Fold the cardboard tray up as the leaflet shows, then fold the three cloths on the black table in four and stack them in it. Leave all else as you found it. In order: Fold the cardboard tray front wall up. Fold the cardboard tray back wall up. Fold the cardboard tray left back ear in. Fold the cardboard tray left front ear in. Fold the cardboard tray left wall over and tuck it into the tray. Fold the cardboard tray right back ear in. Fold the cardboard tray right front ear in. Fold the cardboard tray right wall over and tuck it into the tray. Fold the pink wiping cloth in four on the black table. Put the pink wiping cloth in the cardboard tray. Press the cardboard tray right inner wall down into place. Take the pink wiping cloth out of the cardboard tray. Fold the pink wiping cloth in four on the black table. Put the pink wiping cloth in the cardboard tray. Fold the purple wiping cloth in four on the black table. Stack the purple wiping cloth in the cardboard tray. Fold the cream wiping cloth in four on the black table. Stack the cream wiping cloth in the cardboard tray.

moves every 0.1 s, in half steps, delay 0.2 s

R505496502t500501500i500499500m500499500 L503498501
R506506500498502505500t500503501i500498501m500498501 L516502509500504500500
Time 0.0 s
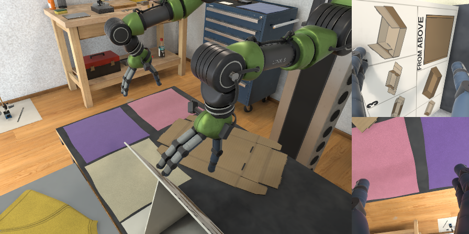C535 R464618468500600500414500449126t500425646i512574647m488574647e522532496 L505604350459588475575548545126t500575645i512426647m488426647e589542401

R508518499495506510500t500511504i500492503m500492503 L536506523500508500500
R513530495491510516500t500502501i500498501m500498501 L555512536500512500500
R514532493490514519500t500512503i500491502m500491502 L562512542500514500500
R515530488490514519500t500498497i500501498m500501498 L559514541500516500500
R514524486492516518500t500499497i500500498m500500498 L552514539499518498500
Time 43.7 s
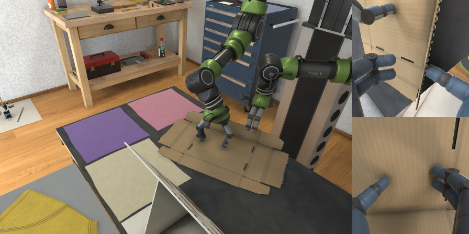C535 R531650427499600500412500547065t500458646i512541647m488540647e566569501 L566642430473582450539557572039t500528629i512473630m488473630e658574431

L481496481
L483498483
Rm500502501 L484498485
Ri500499500 L486500486t500497500
L488502485t500498500
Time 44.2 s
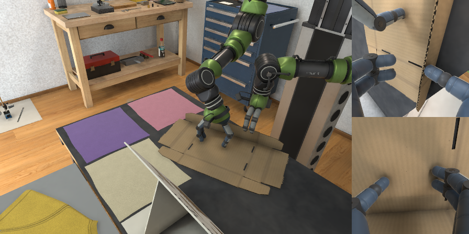C535 R531650427499600500412500547065t500458646i512541647m488540647e566569501 L562641427473582450539557572038t500528629i512473630m488473630e655574432

Rt500499500 L492502488
L494502489
L495502493t500498500
hold
Lt500498500
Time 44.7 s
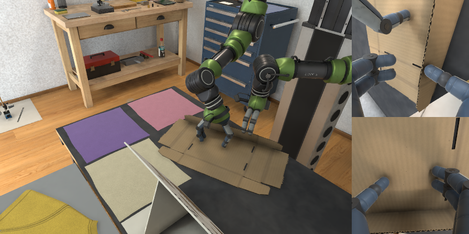C535 R531650427499600500412500547065t500458645i512540647m488540647e566569501 L561641425473582450539557572039t500528629i512473630m488473630e654575432

hold
Rt500500501
Rt500500501 L497500499
Rt500500501 L499500503t500499500
Rt500500499 L501498508
Rt500500499i500498500 L505498513
L509498518
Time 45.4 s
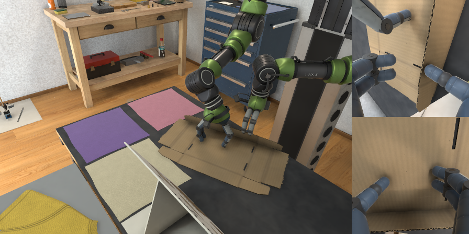C535 R531650427500600500412500547065t500458646i512541647m488540647e566569501 L560641425473582450539557572039t500529629i512473630m488473630e654575432

L514500521
Rm500501501 L518500521
Rt500501501 L522500520
Ri500498501 L522500515
L516500509
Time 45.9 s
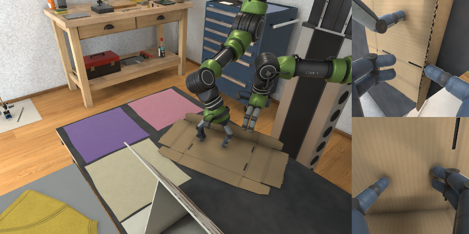C535 R531650427499600500412499547065t500458645i512541646m488540646e566569501 L562641428473582450539557572039t500528629i512473630m488473630e655574432

hold
L503500501
Rt500501500 Lt500500499
Lt500500499
Rt500502500i500497500 L499500498t500500499
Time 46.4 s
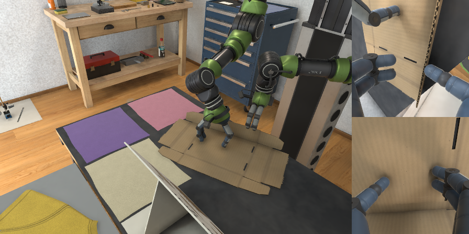C535 R531650427499600500412500547065t500458646i512541647m488541647e566569501 L565640430473582450539557572039t500528630i512473630m488473630e658574431

L497502492t500500501
L497504484
L492502477
Rm500500501 L490500472t500499500
L485500469
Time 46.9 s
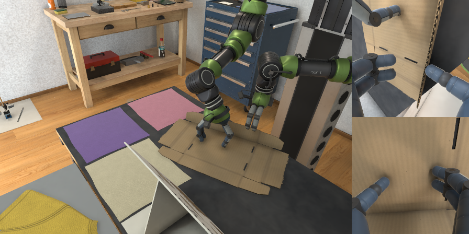C535 R531650427499600500412500547065t500458645i512541647m488541646e566569501 L565641430473582450539557572040t500530630i512473630m488473630e658574431

L485502469
L485504471
Rt500503500 L487506475t500498499
Ri500496500 L488506479
L490508483t500497499
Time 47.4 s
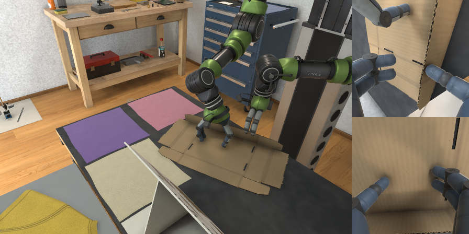C535 R531650427499600500412500547065t500458645i512540646m488540646e566569501 L562641424473582450539557572041t500531630i512473630m488473630e656574432

L491506486
Ri500497501 Lt500496500
L495502493
Lt500496500
hold
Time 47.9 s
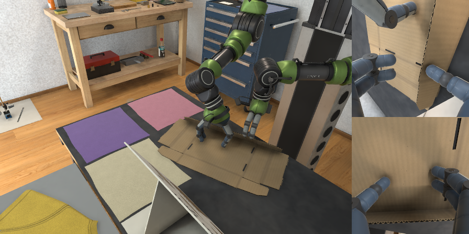C535 R531650427499600500412500547064t500459645i512540647m488540646e566569501 L561642421473582450539557572041t500530629i512473630m488473630e654575433

hold
Rm500500501
Rt500501500 L500500500
L501498504
Rt500501501 L504496511
